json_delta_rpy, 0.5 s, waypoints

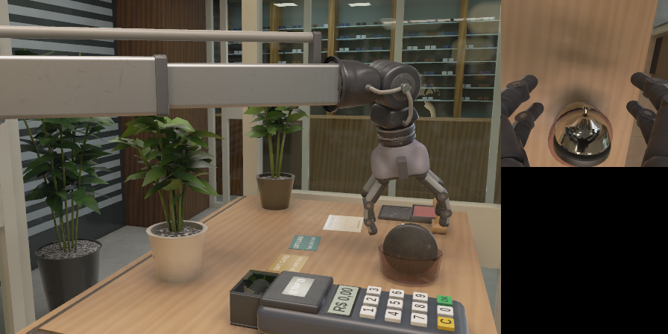R 654 -759 78, 28 -13 -95, 15 -97 17, 103, tips 18 -59 147, 18 59 147, -18 59 147, -18 -59 147. Camera -231 -789 320, 93 34 -17, 34 -94 -1

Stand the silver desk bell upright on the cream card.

{"arm": {"position": {"x": -43.1, "y": -11.8, "z": -11.8}, "rotation": {"roll": 7.0, "pitch": 14.4, "yaw": -7.1}, "thumb": {"thumb_x": 0.0, "thumb_y": -0.2, "thumb_z": 0.0}, "index": {"index_x": 0.0, "index_y": 0.3, "index_z": 0.1}, "middle": {"middle_x": 0.0, "middle_y": 0.3, "middle_z": 0.1}, "ring": {"ring_x": 0.0, "ring_y": -0.3, "ring_z": -0.1}}}
